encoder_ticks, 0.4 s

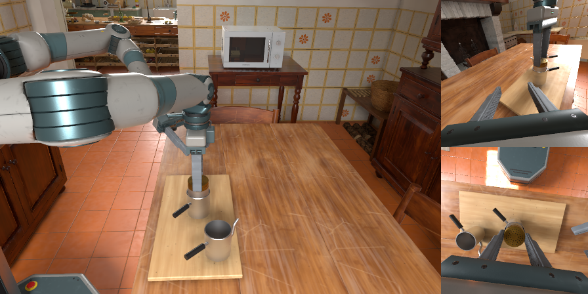R joints 99 13 -106 82 -79 77 67, 660 -15 127, 0 1 -100, 2 100 1, 56. L joints 93 59 -123 117 -26 -12 -72, 652 175 126, 61 -68 -41, -75 -67 0, 74. Torso joints 722. Base. Camera 683 -717 614, 5 88 -48, 100 -4 2
3174,2198,842,2977,1146,2926,2813,56,3110,2716,653,3376,1753,1916,1232,74,722,0,0,2048

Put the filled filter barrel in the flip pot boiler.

3169,2198,840,2977,1142,2922,2813,46,3110,2717,653,3376,1753,1915,1232,74,722,0,0,2048
